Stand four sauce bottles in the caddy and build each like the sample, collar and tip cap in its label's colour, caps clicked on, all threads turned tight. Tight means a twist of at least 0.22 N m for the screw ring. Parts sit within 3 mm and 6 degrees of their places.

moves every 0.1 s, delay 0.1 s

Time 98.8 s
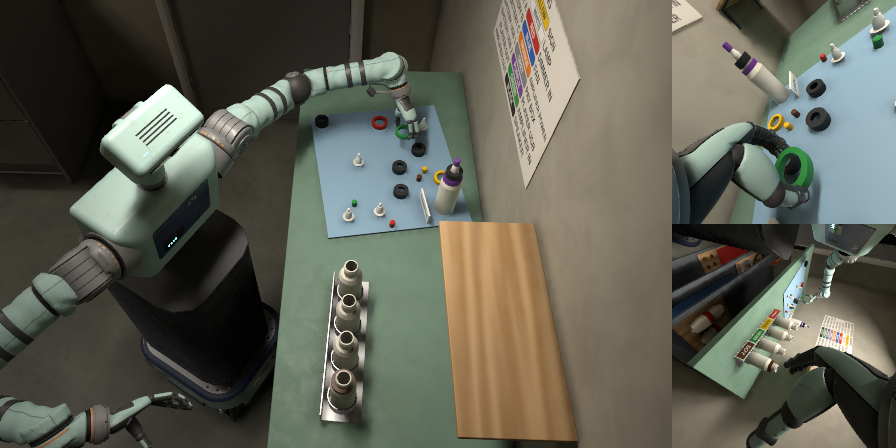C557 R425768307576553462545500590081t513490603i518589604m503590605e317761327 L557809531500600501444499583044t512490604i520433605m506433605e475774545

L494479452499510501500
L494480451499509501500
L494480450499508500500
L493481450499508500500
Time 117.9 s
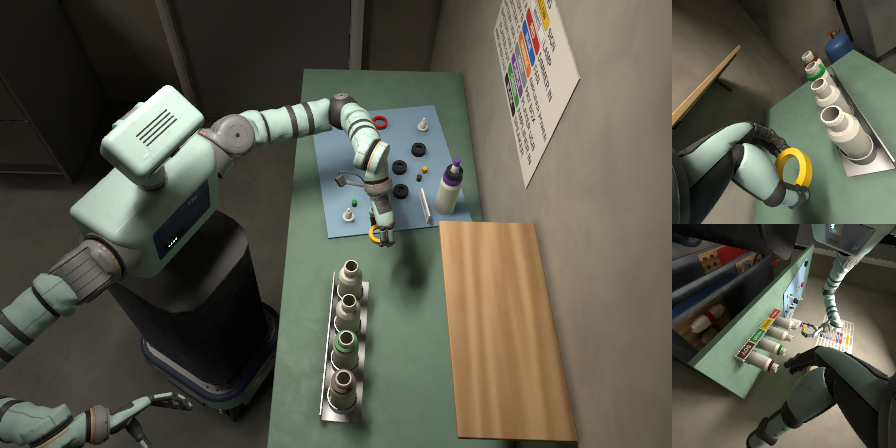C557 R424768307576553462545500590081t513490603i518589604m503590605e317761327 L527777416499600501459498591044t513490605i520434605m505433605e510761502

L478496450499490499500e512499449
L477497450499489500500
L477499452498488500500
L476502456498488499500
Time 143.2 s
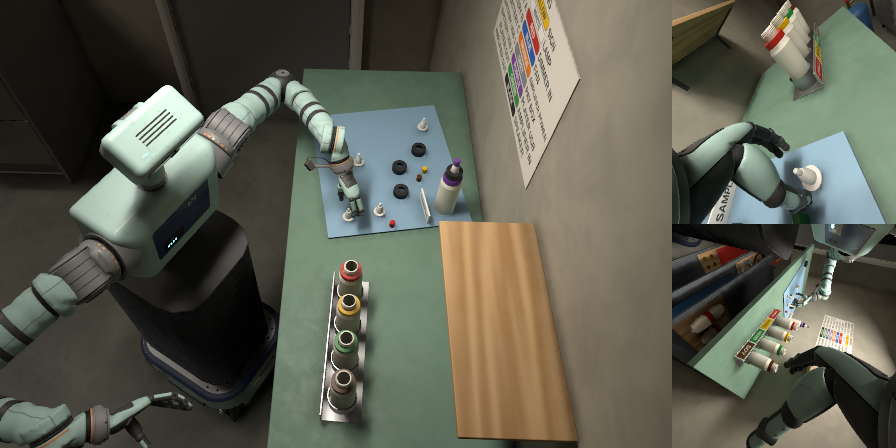C557 R424768307576553462544500590081t513490603i518589604m503590605e317761327 L512816466500600500444500583047t513491605i520430606m505431605e463779549

L499517500t500497500i500504500m500504500e495515496
L499511501i500504500m500505500
L499504501t500497500i500505500m500504500
Lt500495499i500502499m500502499
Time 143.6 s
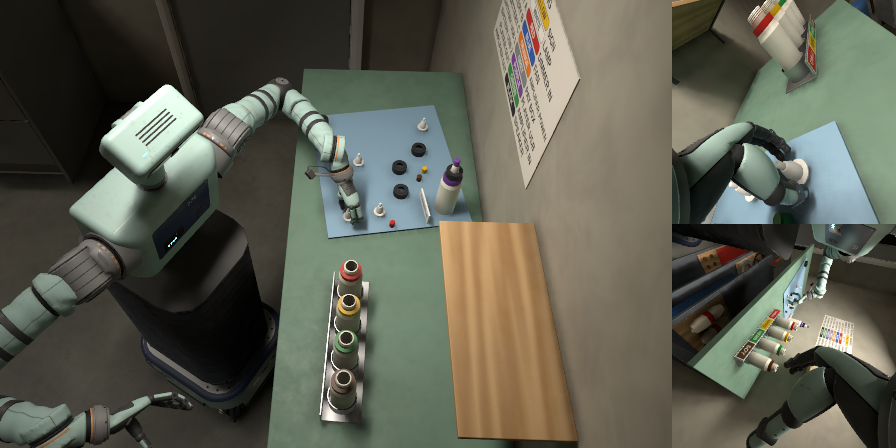C557 R424768307576553462544500590081t513490603i518589604m503590605e317761327 L512821466500600500444500583042t513488605i520433606m505434605e462784548

Lt499500500i500501500m500501500
Lt500499500i500501500
Lt500497500i500504500m500504500
Li500505500m500505500
Lt500496500i500505500m500505500
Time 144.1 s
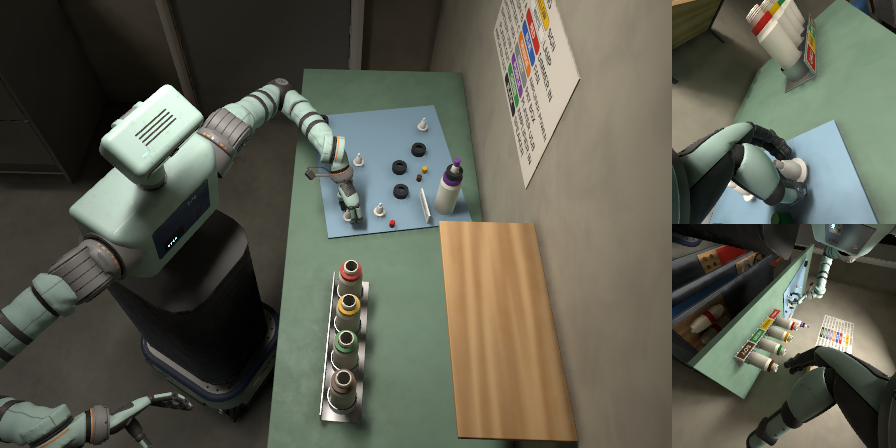C557 R424768307576553462544500590081t513490603i518589604m503590605e317761327 L512821466500600500444500583034t513484604i520437605m505437605e462784548

Lt500496500i500505500m500505500
Li500505500m500505500
Lt500496500i500505500m500505500
Lt500496500i500505500m500505500
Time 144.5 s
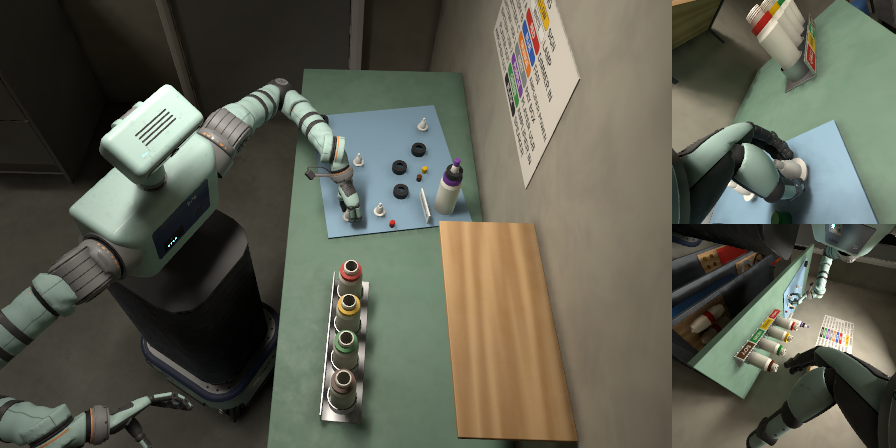C557 R424768307576553462544500590081t513490603i518589604m503590605e317761327 L512821466500600500444500583023t513480604i520444605m505444605e462784548

Lt500496500i500505500m500505500
Lt500496500i500505500m500505500
Lt500496500i500505500m500505500
Lt500501500i500506500m500500499
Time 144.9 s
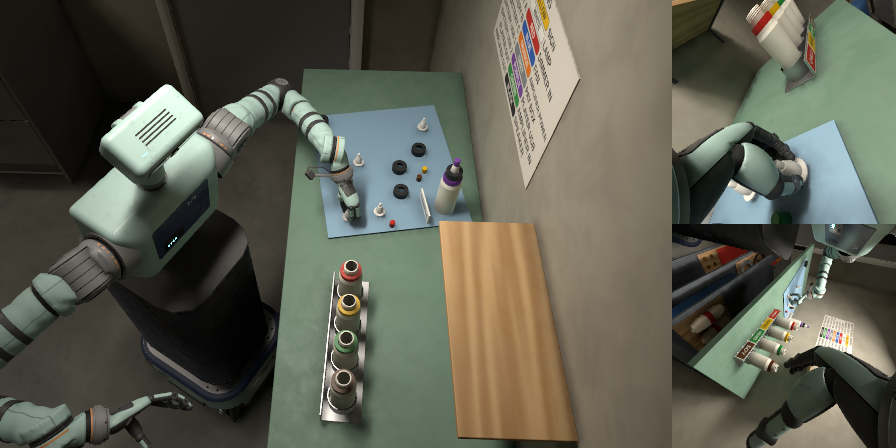C557 R424768307576553462544500590081t513490603i518589604m503590605e317761327 L512821466500600500444500583016t513477605i520449606m505449606e462784548

Lt500496499i500502499m500502499
Lt500490497i499503498m500504498
Lt501487497m500505498
Lt501489497
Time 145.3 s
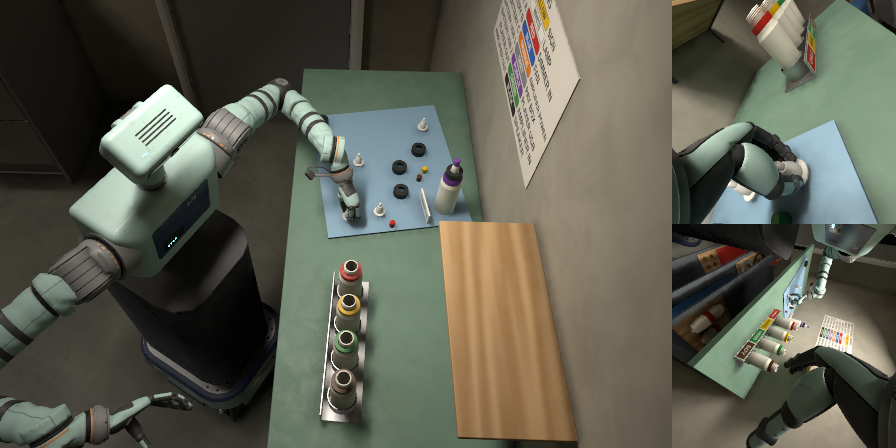C557 R424768307576553462544500590081t513490603i518589604m503590605e317761327 L512821466500600500444500583014t513476604i520450605m505450605e462784548

Li499504499
L499495500500501500500i499505499
L500485497500503500500m500506498
L501474492500507500500
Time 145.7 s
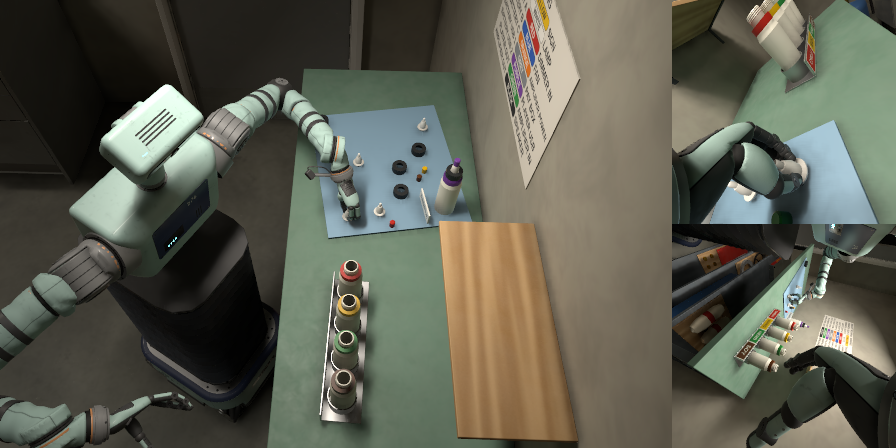C557 R424768307576553462544500590081t513490603i518589604m503590605e317761327 L512820466500600500445500583013t513475604i520449606m505449605e463781548

L502464484500512500500
L502459477500514500500e534471490
L502457472500514500500t501488497i499506498m499507497e536470486
L501458469500514500500t501487497i499507498
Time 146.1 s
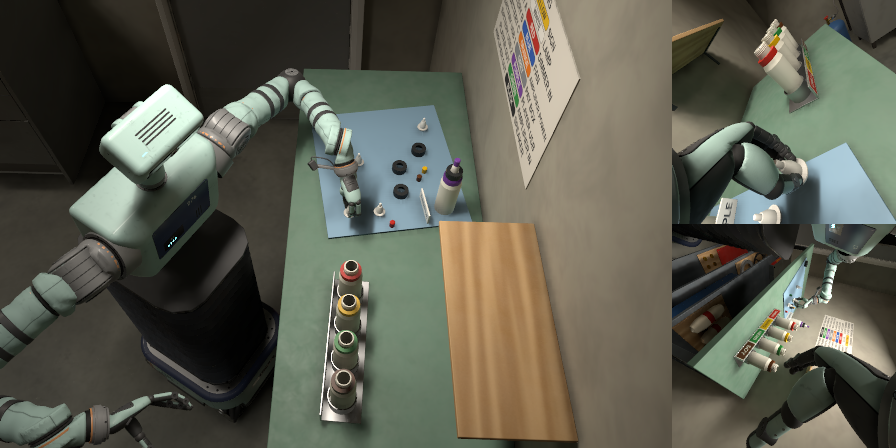C557 R424768307576553462545500590081t513490603i518589604m503590605e317761327 L513804458500600501460499592013t513476604i520450606m506450605e477768544

L500459466499513500500
L500461465499510500500t500487496e534475473
L500464463499509500500e534489469
L499467460499508501500e536499461
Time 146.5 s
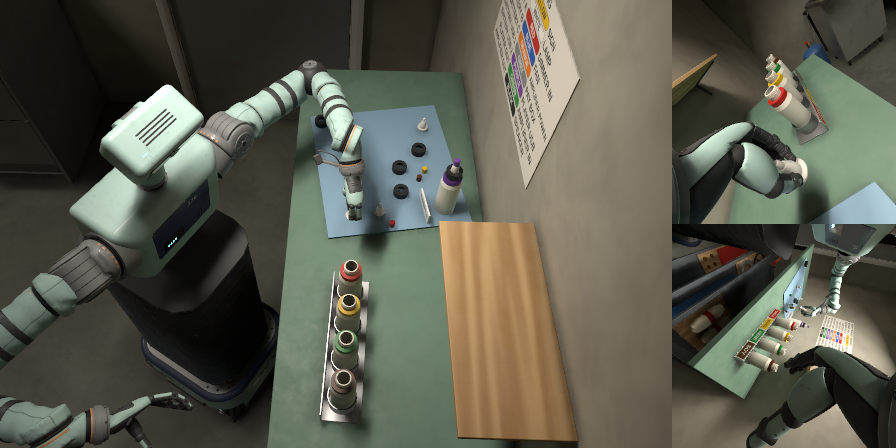C557 R424768307576553462545500590081t513490603i518589604m503590605e317761327 L514787443500600502477499597013t513475604i520450606m505450605e493757532

L498469457499507501500
L498471455499505500500
L497474454499503499500
L496477453499502499500
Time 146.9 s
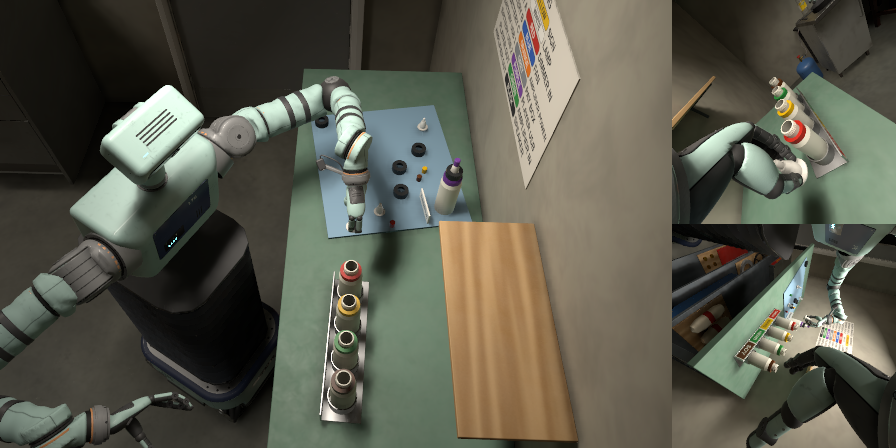C557 R425768307576553462545500590081t513490603i518589604m503590605e317761327 L513774421500600502487498599013t513475604i520450606m505450605e507756511

L495480452
L495484451
L495488450498498500500
L495490450498497500500e506498447
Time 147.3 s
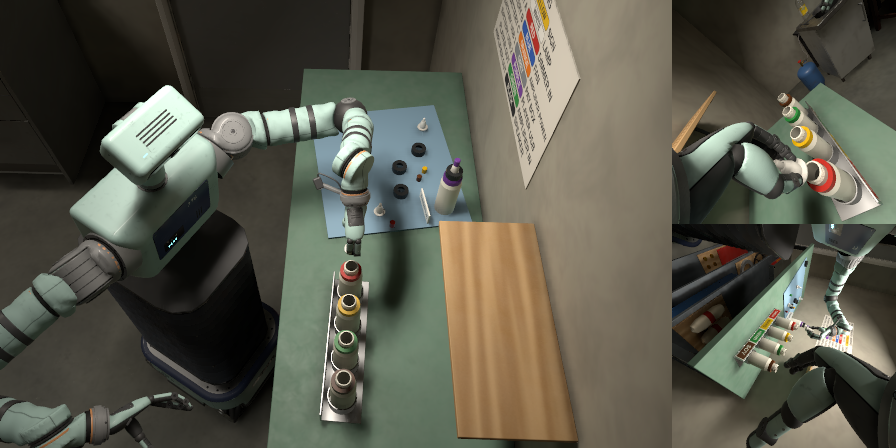C557 R424768307576553462545500590081t513490603i518589604m503590605e317761327 L511767402500600502487498599013t513475604i520450606m505450605e514753488

L495493450499495499500e502498446
L495497449499493499500
L495500449499492499500
L495502449499491499500
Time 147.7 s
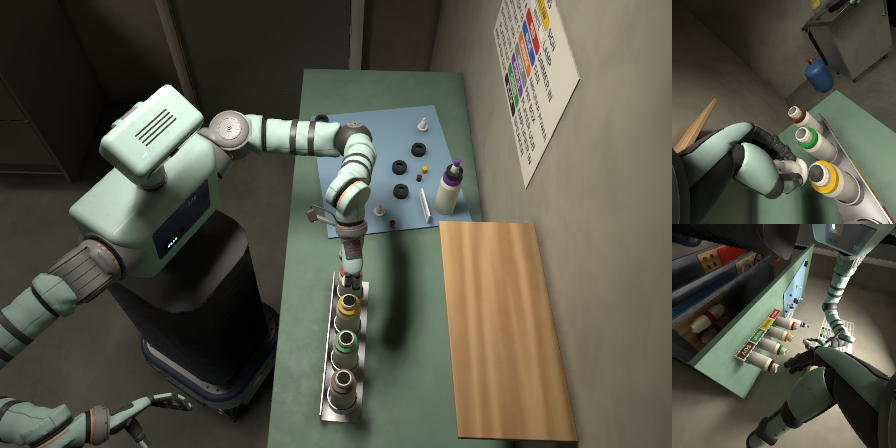C557 R424768306576553462545500590081t513490603i518589604m503590605e317761327 L509765379499600502479498598013t513475604i520450606m505450605e513751465

L496505450498490499500
L496508450498489499500
L496510451499487499500
L496513453499485499500
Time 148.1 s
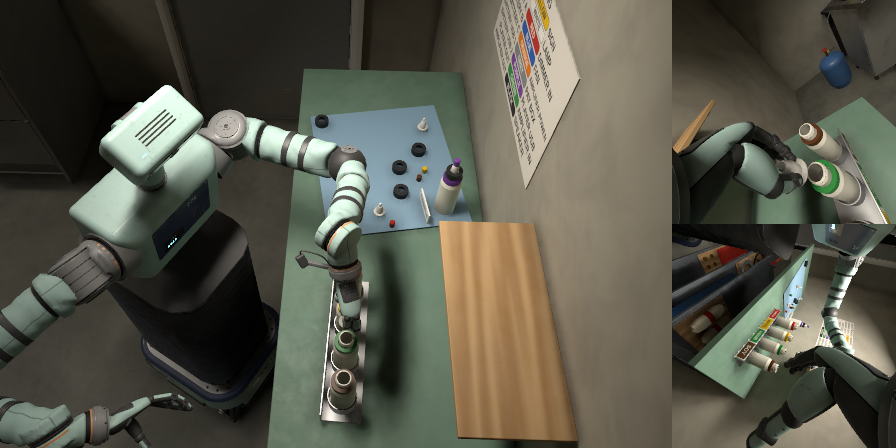C557 R424768306576553462545500590081t513490603i518589604m503590605e317761327 L507768356499600502464498593013t513475604i520450606m505450605e506748444

L497515456498485499500
L498516463498486499500
L498516477499489499500
L499512490499493499500
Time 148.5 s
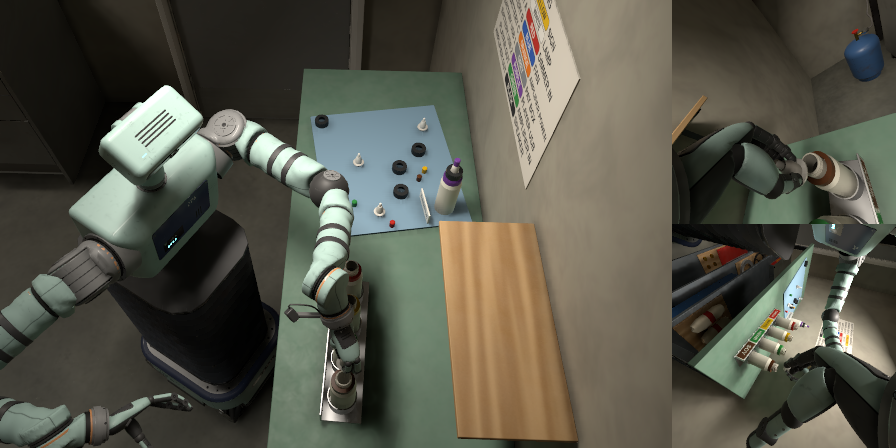C557 R424768306576553462545500590081t513490603i518589604m503590605e317761327 L506776337499600502443498582013t513475604i520450606m505450605e496748429

L500505497
Lt500491498i499505498m500506498
L499499502499500499500t500492498
hold
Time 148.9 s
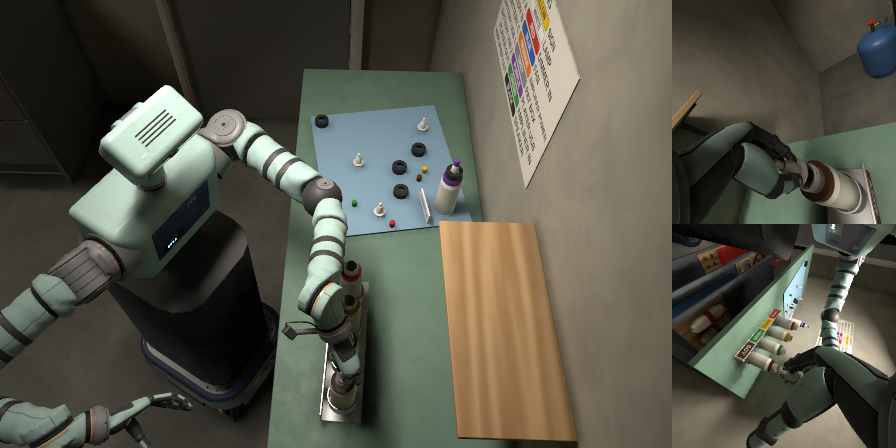C557 R424768307576553462544500590081t513490603i518589604m503590605e317761327 L507778336500600501441499581013t513476604i520450606m505450605e495749428

Li500504498m500505497
L499499501
L499500501
L499501502
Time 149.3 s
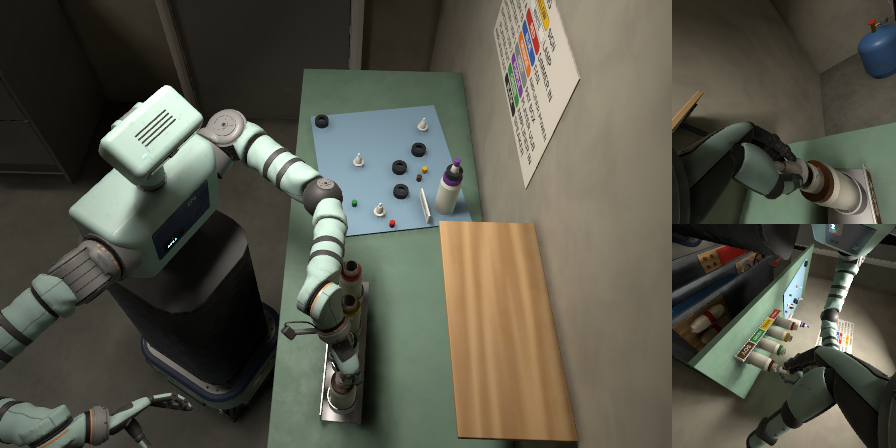C557 R424768306576553462544500590081t513490603i518589604m503590605e317761327 L506778336500600500441500581013t513476605i520450605m506450605e495749428

L499502502
L499503502
L499504502
L499504502
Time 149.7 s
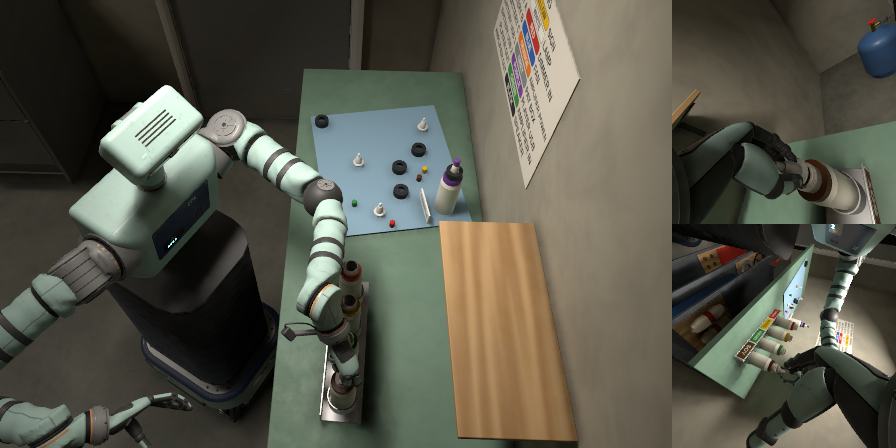C557 R424768306576553462544500590081t513490603i518589604m503590605e317761327 L506780336500600500441500581013t513476605i520451605m506450605e495751429

L499503502
L500502501
L500502501
L499502502
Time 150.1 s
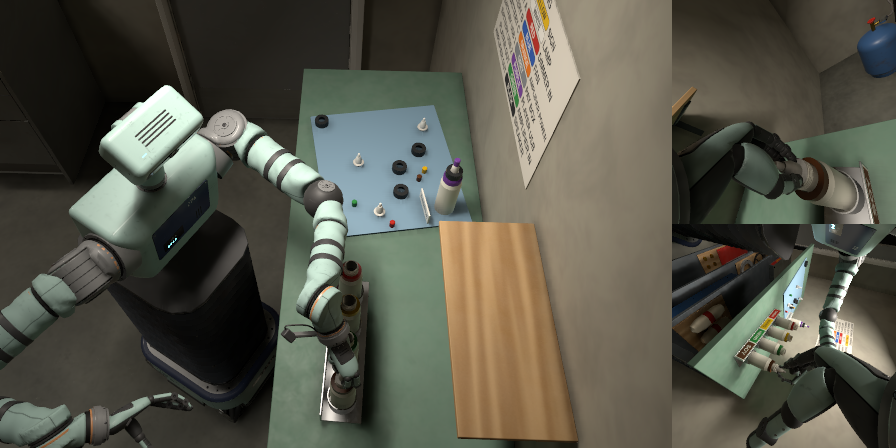C557 R424768306576553462544500590081t513490603i518589604m503590605e317761327 L506782336500600500441500581013t513476605i520451605m506450605e495752429

hold
Lt500489497i499504499
Lt501487497m499506498
Lt501486496i499505499
L500499501m499507497
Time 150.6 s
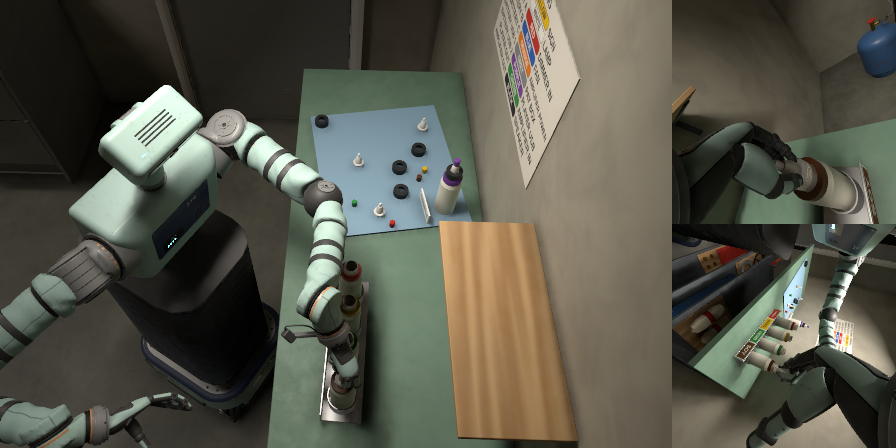C557 R424768306576553462544500590081t513490603i518589604m503590605e317761327 L506782336500600500441500581013t513475604i520450605m505450605e495752429

Lt501487496
L500499502i498506498
hold
L500498502
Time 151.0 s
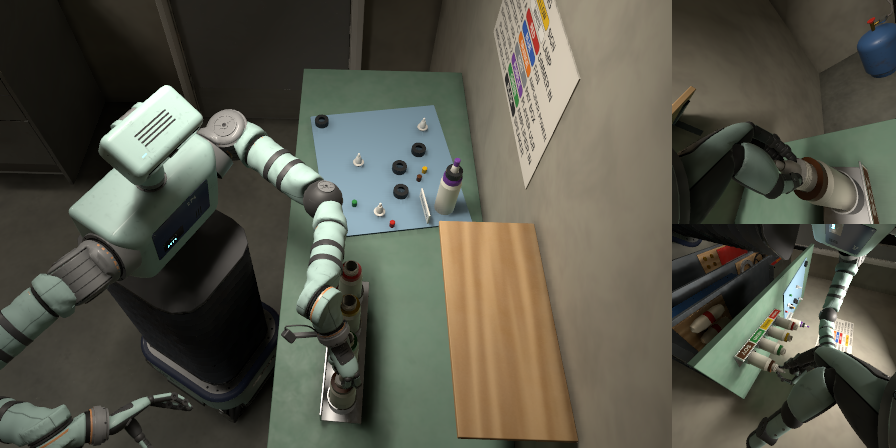C557 R424768306576553462544500590081t513490603i518589604m503590605e317761327 L506782336500600500441500581012t513475604i520450605m504450605e495752429

hold
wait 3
L499499501t500494499i500503499m500504499
L499500502t499500500i500501500m500501500
Lt500501500i500499500m500499500
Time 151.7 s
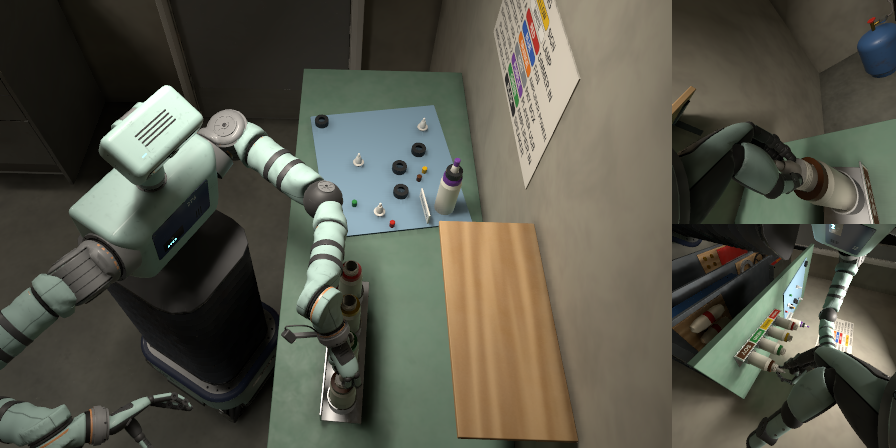C557 R424768306576553462544500590081t513490603i518589604m503590605e317761327 L506782336500600500441500581014t513476605i520450605m504450605e495752429

Lt500501500i500498500m500498500
L500500501t500502500i500497500m500497500
Lt500502500i500497500m500497500
Lt500508500i500488500m500491500
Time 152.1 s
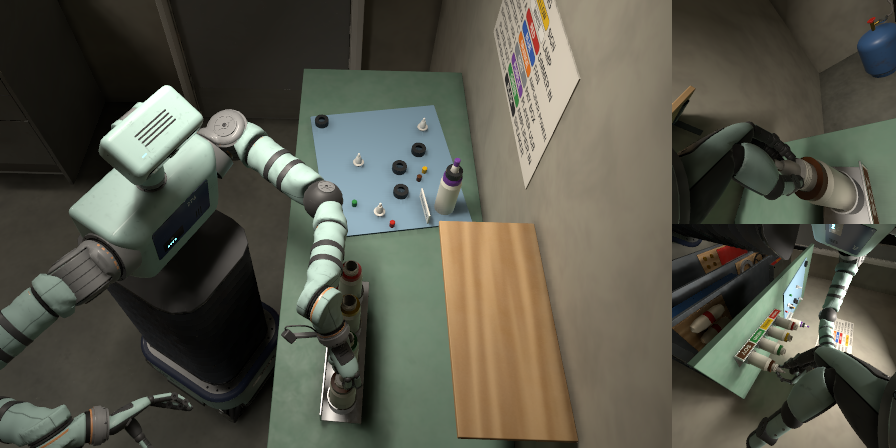C557 R424768306576553462544500590081t513490603i518589604m503590605e317761327 L506782336500600500441500581019t513479605i520447605m504446605e495752429

Lt500509500i500484500m500489500
Lt500506500i500484499m501491500
Li500494500m501495500
Li500501500
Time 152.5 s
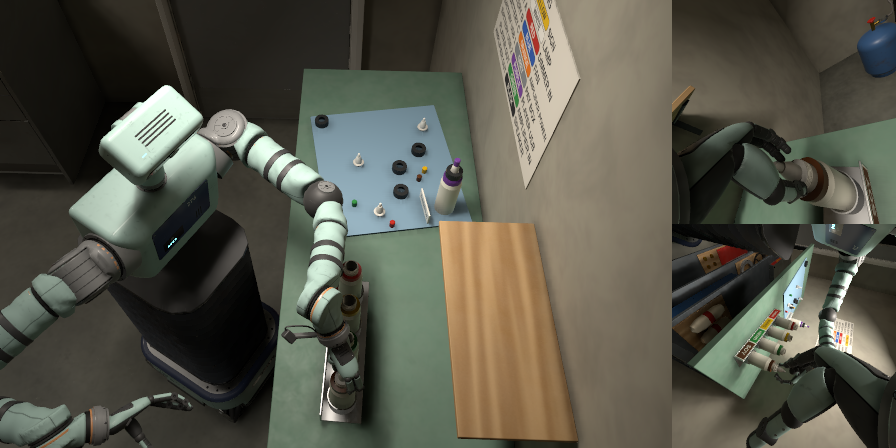C557 R424768306576553462544500590081t513490603i518589604m503590605e317761327 L506782336500600500441500581039t513486605i520432605m505436605e495752429

hold
Li500503500
hold
L500492502
L500482502
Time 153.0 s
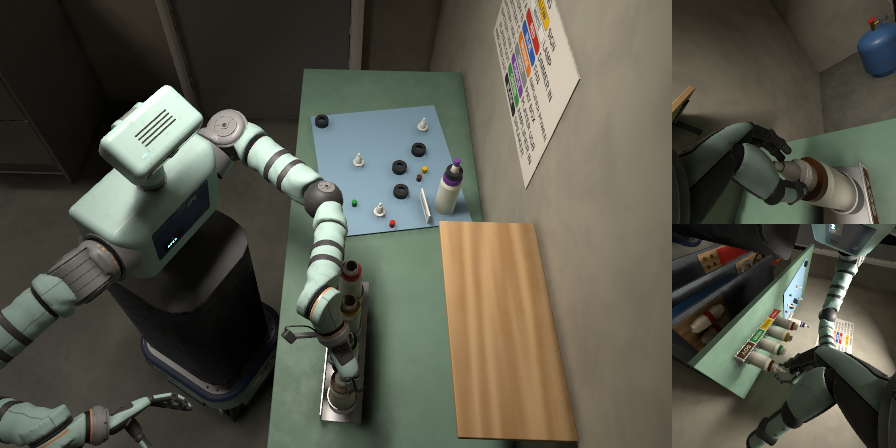C557 R424768306576553462544500590081t513490603i518589604m503590605e317761327 L506781336500600500441500581038t513486605i520435605m505436605e495751429

L501474506500498501500
L503470514500496501500
L507472526500494500500
L512477539500492500500
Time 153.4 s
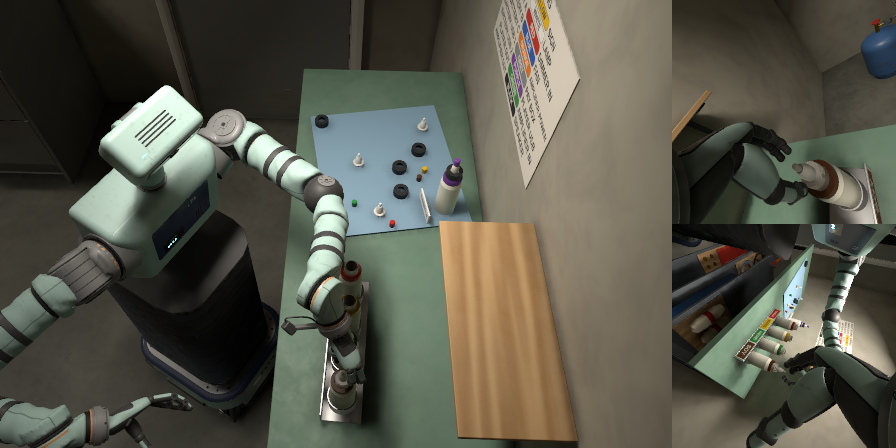C557 R424768306576553462544500590081t513490603i518589604m503590605e317761327 L507771340500600500438500578038t513486605i520435605m505435605e498746432

L515484547500491500500
L517490551500491500500
L517496552501491501500
L516501551501490501500
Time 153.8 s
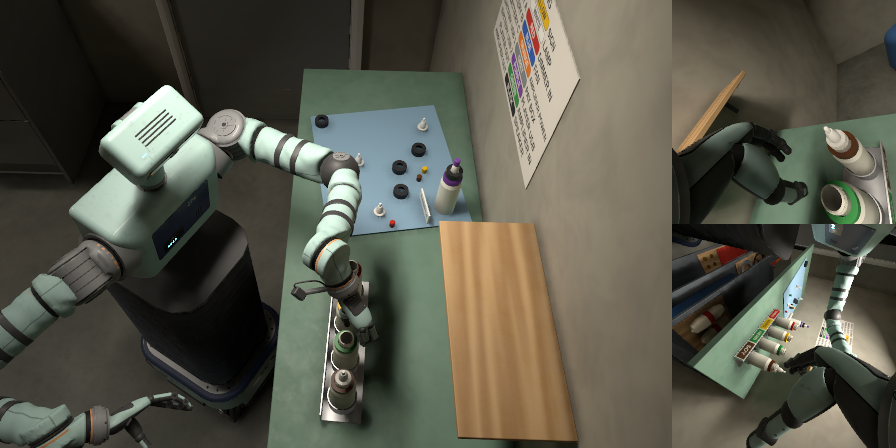C557 R424768307576553462544500590081t513490603i518589604m503590605e317761327 L515765360500600499428501569038t513486605i520435605m505435605e508744450

L515505551501489500500
L514509551501489501500
L514512551501489501500
L513514551501488501500
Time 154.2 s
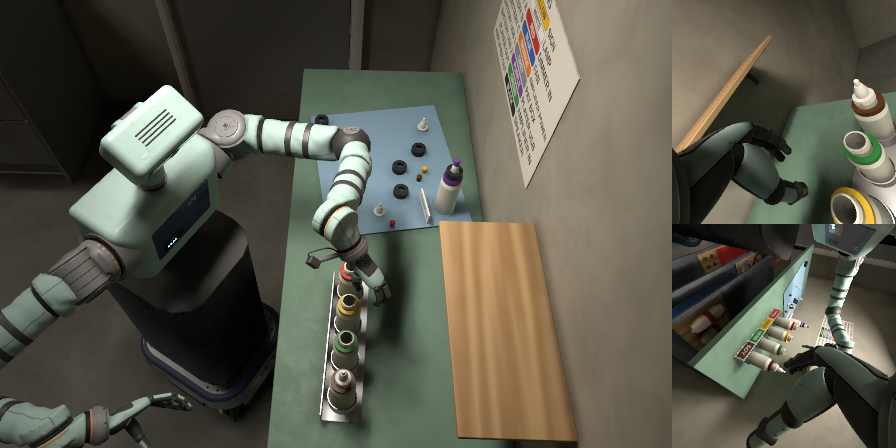C557 R424768306576553462544500590081t513490603i518589604m503590605e317761327 L521769382500600499418501557038t513486605i520435605m505435605e513744470

L512516550501488501500
L511518550501488500500
L510519550501487500500
L509519549501487501500
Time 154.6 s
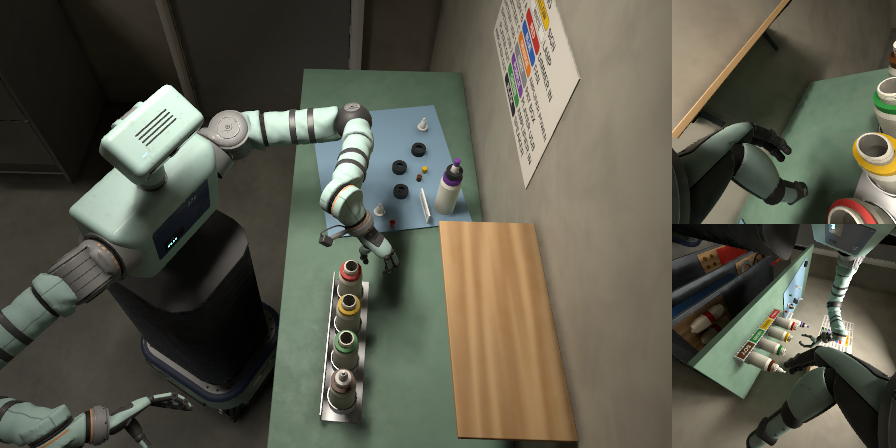C557 R424768307576553462544500590081t513490603i518589604m503590605e317761327 L527776403501600499409501541038t513486605i520435605m505435605e513745490

L509521549501486501500
L508521549501486501500
L507521549501486500500
L506521549501485500500
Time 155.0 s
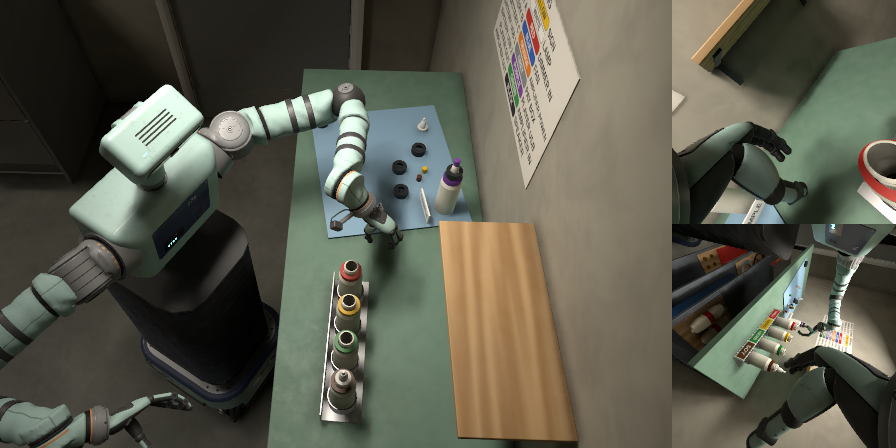C557 R424768307576553462544500590081t513490603i518589604m503590605e317761327 L531787427500600500402500518038t513486605i520435605m505435605e508745507

L505521549501485500500
L504521548500485501500
L504521548500484501500
L504521548501484500500
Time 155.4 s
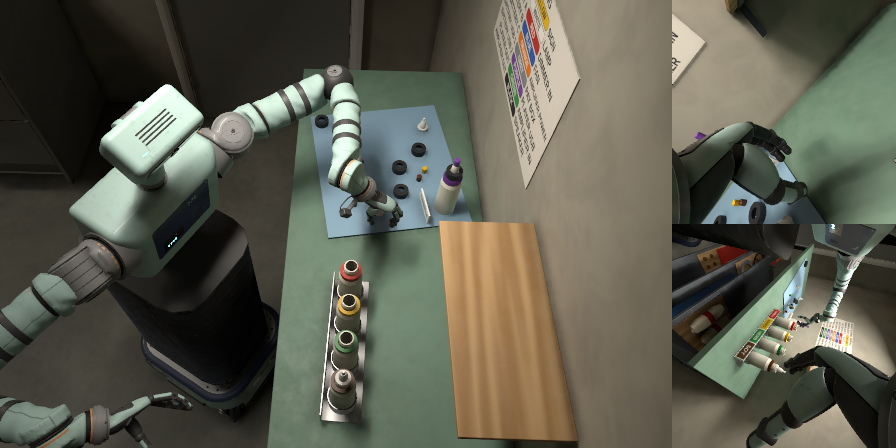C557 R424768307576553462544500590081t513490603i518589604m503590605e317761327 L534796446500600499400499498038t513486605i520435605m505435605e500743522

L503520547501484500500
L501519545501484500500
L500517537501486500500
L500513525500490500500
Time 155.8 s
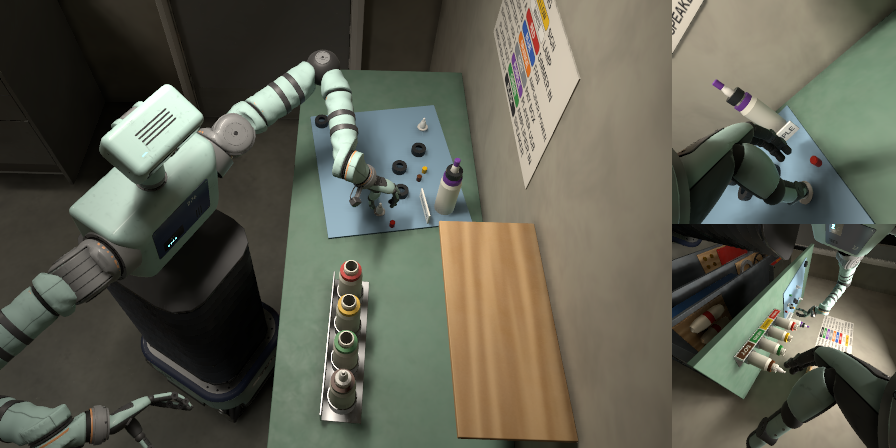C557 R424768307576553462544500590081t513490603i518589604m503590605e317761327 L535805466500600500404500474038t513486605i520435605m505435605e493740530

L500507514500495500500
L500502506
hold
hold
